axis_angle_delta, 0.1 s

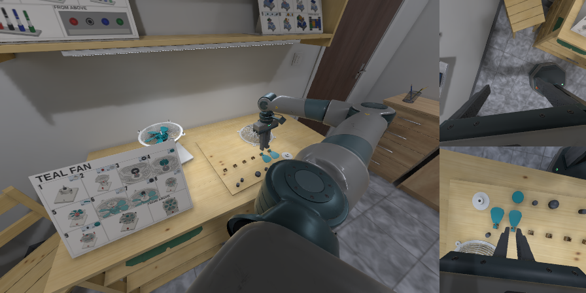R 248 -727 75, -12 -3 -99, 43 90 -8, 19. L 378 532 386, 0 0 -100, 0 -100 0, 128. Base. Head -56 40. Camera 100 -71 606, 43 -63 -64, -83 -56 0

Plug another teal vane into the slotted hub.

right position: -0.1 -0.1 -1.6; rotation: 0.86 -0.49 -0.17 3.1
left position: 0.0 0.0 0.0
base: 0.0 0.0 0.0
